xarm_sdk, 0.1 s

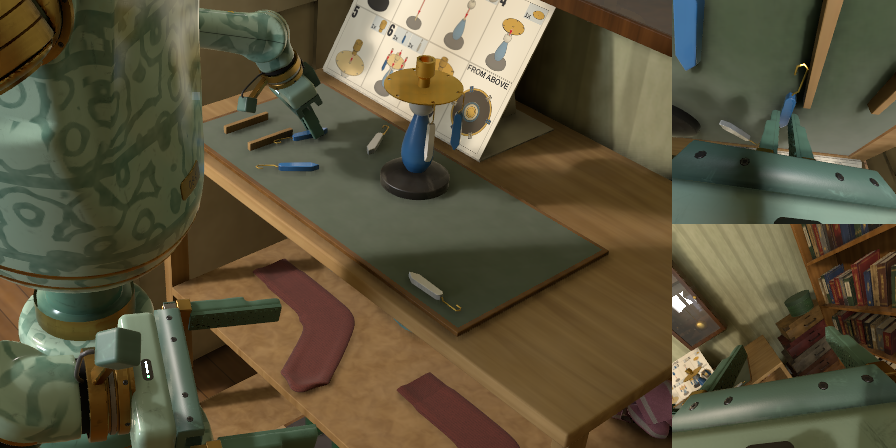R 359 -391 1085, 87 49 -7, 46 -85 -25, 110. L 165 578 755, 35 29 -89, -65 76 0, 13. Base. Camera 513 -1008 1656, -15 81 -56, 98 21 4
right.set_servo_cartesian([359.1, -391.0, 1084.7, -105.9, -75.1, -45.1])
right.set_gripper_position(850)
left.set_servo_cartesian([165.0, 578.0, 754.8, -179.7, 27.0, -139.3])
left.set_gripper_position(102)
base.move(0.0, 0.0, 0.0)

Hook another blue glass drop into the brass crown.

left.set_servo_cartesian([168.5, 571.5, 768.6, -177.6, 26.2, -136.8])
left.set_gripper_position(1)
